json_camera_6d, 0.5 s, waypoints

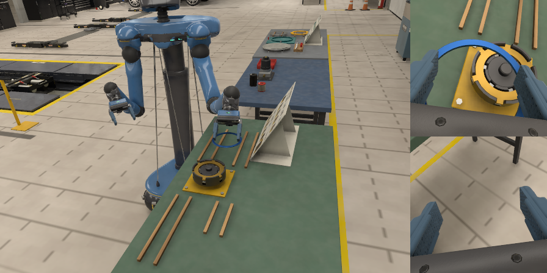R -438 -91 1687, 45 82 -35, -86 29 -42, 94. L 92 4 1330, -13 90 -41, -98 -5 21, 92. Base. Camera 848, -6 -87 -49
{"right": {"position": [-0.438, -0.091, 1.687], "rotation": [0.245, -0.492, -0.836, -0.859, 0.290, -0.423], "gripper": 0.094}, "left": {"position": [0.092, 0.004, 1.330], "rotation": [-0.169, -0.433, -0.885, -0.977, -0.048, 0.210], "gripper": 0.092}, "base": [0.000, 0.000, 0.000]}

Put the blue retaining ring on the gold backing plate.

{"right": {"position": [-0.438, -0.092, 1.687], "rotation": [0.245, -0.492, -0.835, -0.858, 0.291, -0.423], "gripper": 0.094}, "left": {"position": [0.023, 0.098, 1.319], "rotation": [-0.192, -0.435, -0.880, -0.967, -0.068, 0.244], "gripper": 0.094}, "base": [0.000, 0.000, 0.000]}
